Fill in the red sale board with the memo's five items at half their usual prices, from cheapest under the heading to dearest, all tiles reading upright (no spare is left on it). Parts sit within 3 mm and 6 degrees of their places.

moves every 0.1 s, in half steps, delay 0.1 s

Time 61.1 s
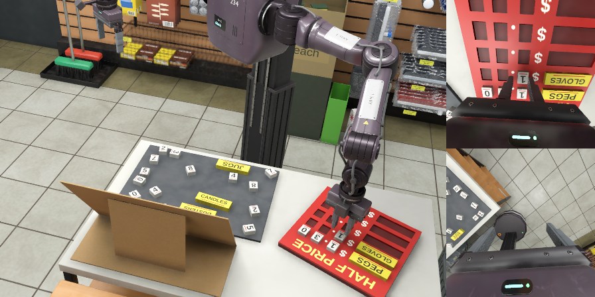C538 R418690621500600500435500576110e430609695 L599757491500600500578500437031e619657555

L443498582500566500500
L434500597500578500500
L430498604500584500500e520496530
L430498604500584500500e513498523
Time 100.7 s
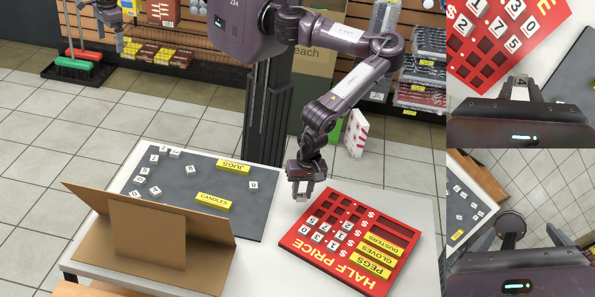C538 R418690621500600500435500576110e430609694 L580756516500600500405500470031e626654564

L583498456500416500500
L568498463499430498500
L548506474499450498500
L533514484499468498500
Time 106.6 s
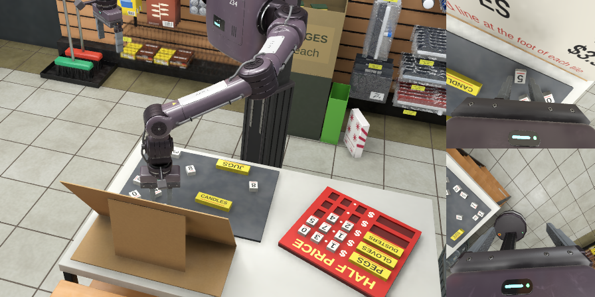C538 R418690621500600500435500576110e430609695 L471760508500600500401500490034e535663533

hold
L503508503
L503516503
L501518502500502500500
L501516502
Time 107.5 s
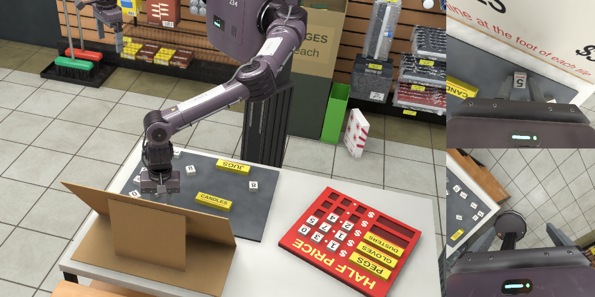C538 R418690621500600500435500576110e430609695 L471765508500600500400500491034e534666534

hold
hold
hold
L501496502
L503484503500500500490
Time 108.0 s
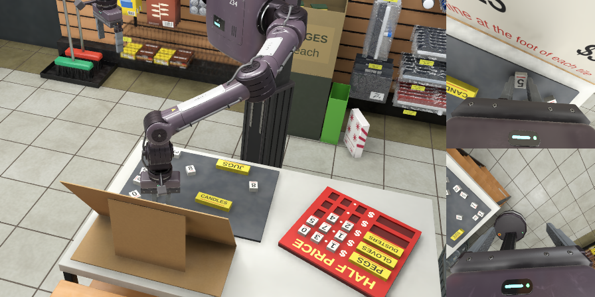C538 R418690621500600500435500576110e430609695 L471765508500600500400500491025e534666534

L505470503500498500500e502480499
L514462501498492501500
L528460503500484500500
L555470504501470502500
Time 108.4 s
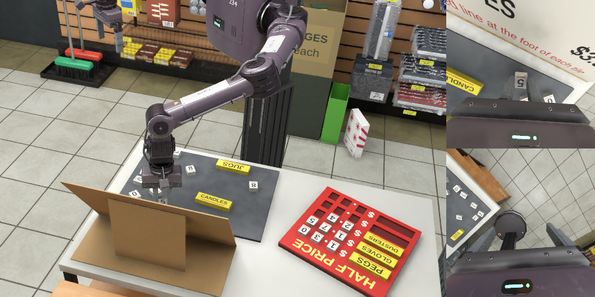C538 R418690621500600500435500576110e430609695 L473757509500600500401500484025e539661532

L582484503500454500500
L609494504502438499500
L627498505503426500500
L633498505500422500500
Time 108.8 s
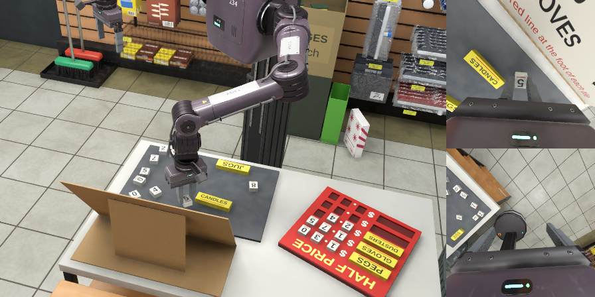C538 R418690621500600500435500576110e430609695 L493755509500600500414500448025e556661528

L634500507500422500500
L634500507500422500500
L632498507502422499500
L632498507502422499500
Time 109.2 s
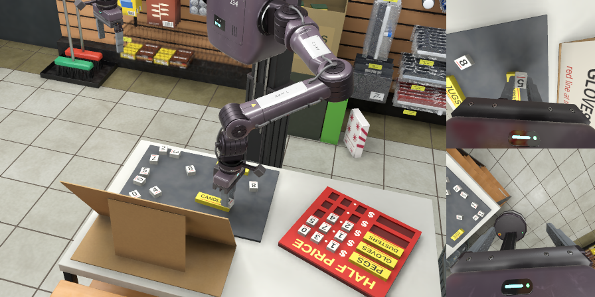C538 R418690621500600500435500576110e430609695 L523755510499600500460499408025e585661532

L634500507500422500500
L634500507500422500500
L632498507500422500500
L632498507500422500500e573486567
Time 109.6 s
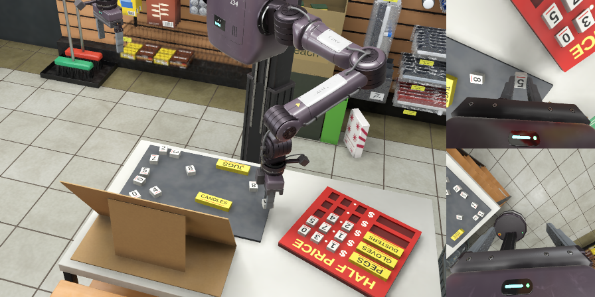C538 R418690621500600500435500576110e430609695 L553756510500600500520500402025e608657544

Re501502494 L632498507502424499500e564490569
L614498508500432500500e549492561
L595500506500444500500
L571508504500460500500
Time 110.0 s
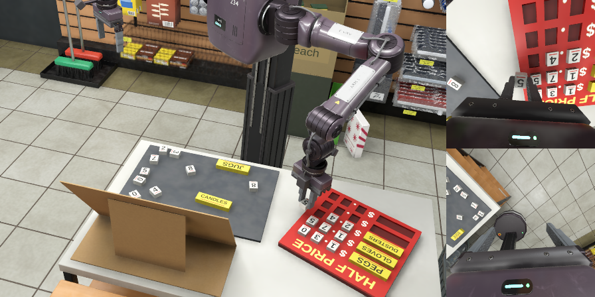C538 R418690621500600500435500576110e430609694 L582756511499600500572500431025e625653562

L547516503499472498500
L525518503499484498500
L513518503500494500500
L504514502
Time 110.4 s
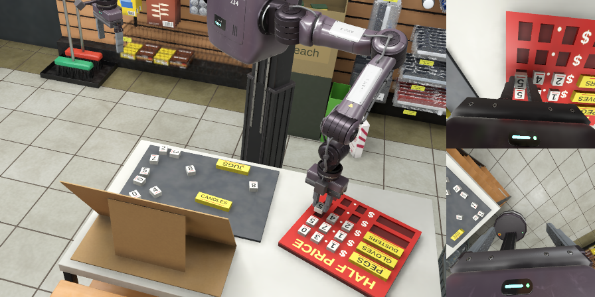C538 R418690621500600500435500576110e430609694 L589760512500600500581500442025e626653564

L500508503
L500502503
L500500503
hold
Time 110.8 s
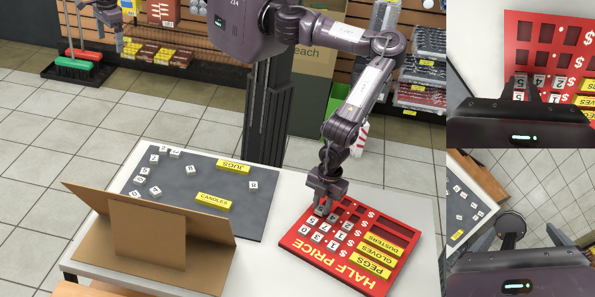C538 R418690621500600500435500576110e430609694 L589761512500600500581500442025e625653564

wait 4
L500496503
hold
L500498503
hold
hold
L500502503
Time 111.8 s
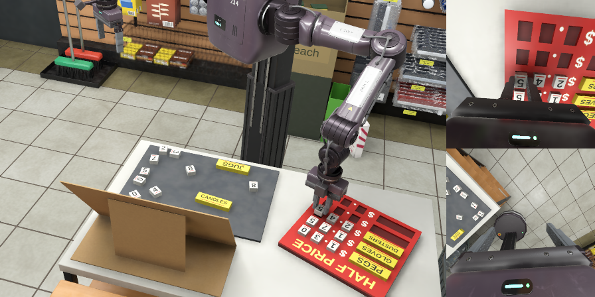C538 R418690621500600500435500576110e430609694 L589761512500600500581500441025e625653563

L500506503500498500500
L501508502
L501508502
L500506503
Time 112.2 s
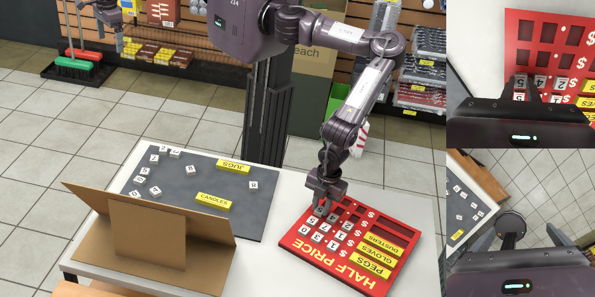C538 R418690621500600500435500576110e430609694 L589763512500600500582500442025e625653563

L500506503
hold
hold
hold
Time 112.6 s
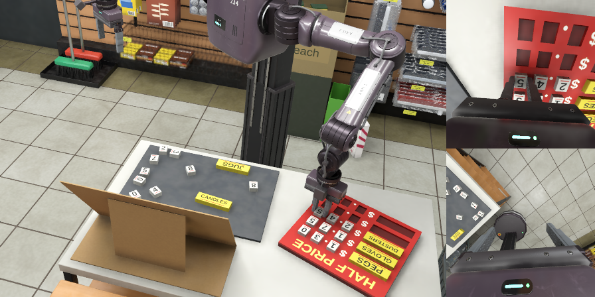C538 R418690621500600500435500576110e430609694 L589764512500600500582500442025e624653562

L501500502500500500510
L501500502500500500506
hold
hold
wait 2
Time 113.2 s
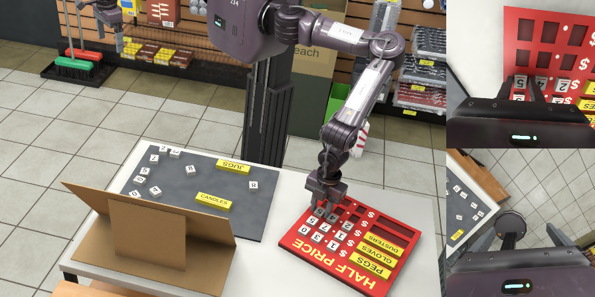C538 R418690621500600500435500576110e430609694 L589764511500600500582500442031e624653562

L500490503
L500476503
L495466507500502500510
L487464513500508500500
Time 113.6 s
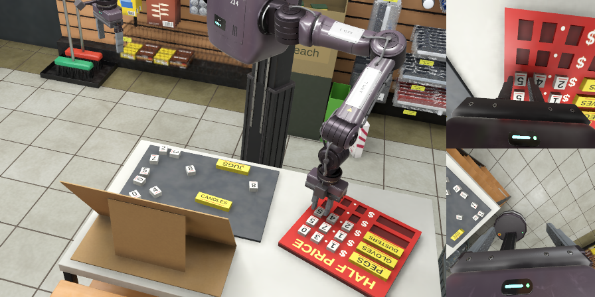C538 R418690621500600500435500576110e430609694 L589760512500600500581500442031e626653564

L470472524500516500500
L451486538500526500500e497508497
L428496548500538500500
L410500560500546500500
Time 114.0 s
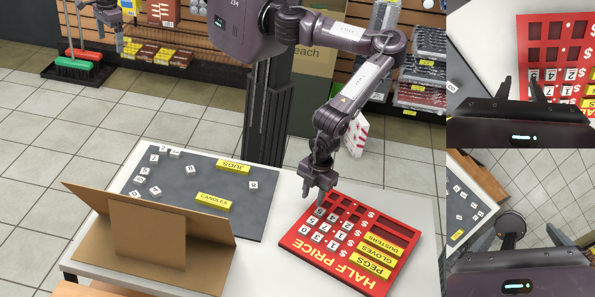C538 R418690621500600500435500576110e430609694 L580757518500600500571500430041e626653565

L399500569500552500500
L397498573500554500500
L401498575500552500500
L402498577500552500500
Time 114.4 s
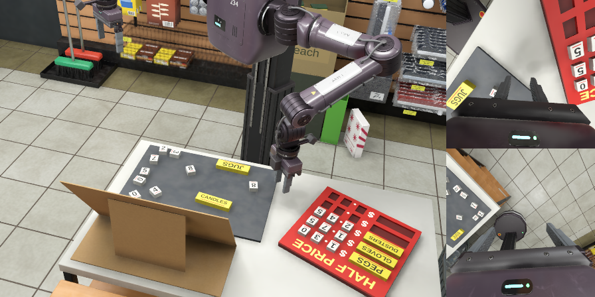C538 R418690621500600500435500576110e430609694 L555757535500600500533500406041e618654554

L404498578500554500500
L406498581500554500500
L414498575501548502500e411522435
L425498566501542502500e412516445
